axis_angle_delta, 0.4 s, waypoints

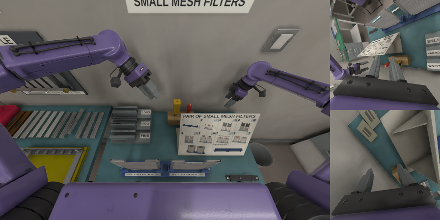R 537 -369 951, 4 15 -99, -92 39 2, 66. L 428 45 1119, -27 -58 -77, 37 67 -64, 28. Base. Head 0 55. Camera 122 0 1451, 57 0 -82, 0 -100 0

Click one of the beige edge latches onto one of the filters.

right position: -1.2 -13.6 -10.6; rotation: -0.33 0.00 0.94 27.0
left position: 0.0 0.0 0.0
base: 0.0 0.0 0.0
head: -0.1 0.0
